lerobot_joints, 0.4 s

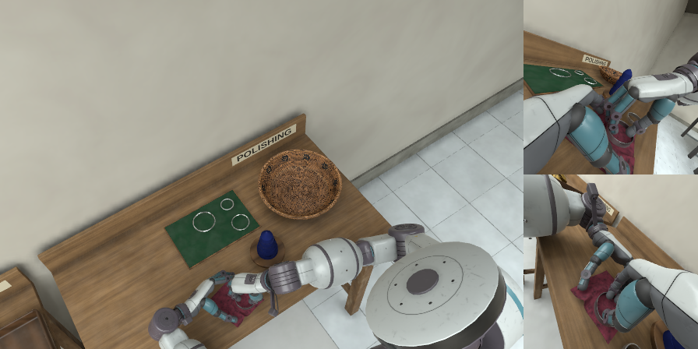R joints 55 24 -66 119 17 -77 43, 546 118 26, 5 3 -100, 85 53 6, 23, tips 22 38 152, 29 81 153, 6 81 153. L joints 31 22 -3 90 91 -90 -15, 569 148 20, -53 -66 -54, -74 67 -10, 118, tips 24 8 152, 30 -130 154, 6 -131 154. Torso joints 505. Base. Camera -5 421 1619, 46 -34 -82, -63 -78 -4
{"right_j1.pos": 54.7, "right_j2.pos": 24.3, "right_j3.pos": -65.7, "right_j4.pos": 118.6, "right_j5.pos": 16.5, "right_j6.pos": -77.3, "right_j7.pos": 43.0, "right_grip.pos": 19, "right_thumb_x.pos": 22.1, "right_thumb_y.pos": 37.7, "right_thumb_z.pos": 152.1, "right_index_x.pos": 29.4, "right_index_y.pos": 80.8, "right_index_z.pos": 153.5, "right_middle_x.pos": 6.0, "right_middle_y.pos": 81.2, "right_middle_z.pos": 153.0, "left_j1.pos": 30.7, "left_j2.pos": 22.0, "left_j3.pos": -3.2, "left_j4.pos": 90.2, "left_j5.pos": 90.6, "left_j6.pos": -89.6, "left_j7.pos": -14.7, "left_grip.pos": 99, "left_thumb_x.pos": 23.9, "left_thumb_y.pos": 8.5, "left_thumb_z.pos": 151.8, "left_index_x.pos": 29.7, "left_index_y.pos": -129.6, "left_index_z.pos": 153.5, "left_middle_x.pos": 5.8, "left_middle_y.pos": -131.0, "left_middle_z.pos": 154.1, "t1.pos": 504.8, "forward.pos": 0.0, "left.pos": 0.0, "turn_left.pos": 0.0}

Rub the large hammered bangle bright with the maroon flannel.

{"right_j1.pos": 55.0, "right_j2.pos": 24.4, "right_j3.pos": -66.3, "right_j4.pos": 118.6, "right_j5.pos": 16.6, "right_j6.pos": -77.3, "right_j7.pos": 43.5, "right_grip.pos": 21, "right_thumb_x.pos": 21.0, "right_thumb_y.pos": 33.1, "right_thumb_z.pos": 153.6, "right_index_x.pos": 29.3, "right_index_y.pos": 81.9, "right_index_z.pos": 154.7, "right_middle_x.pos": 6.2, "right_middle_y.pos": 81.6, "right_middle_z.pos": 154.9, "left_j1.pos": 30.5, "left_j2.pos": 21.7, "left_j3.pos": -3.3, "left_j4.pos": 90.1, "left_j5.pos": 90.4, "left_j6.pos": -89.2, "left_j7.pos": -15.1, "left_grip.pos": 98, "left_thumb_x.pos": 16.3, "left_thumb_y.pos": 7.7, "left_thumb_z.pos": 151.1, "left_index_x.pos": 29.6, "left_index_y.pos": -129.6, "left_index_z.pos": 154.0, "left_middle_x.pos": 3.8, "left_middle_y.pos": -127.9, "left_middle_z.pos": 155.1, "t1.pos": 503.7, "forward.pos": 0.1, "left.pos": -0.1, "turn_left.pos": 0.0}
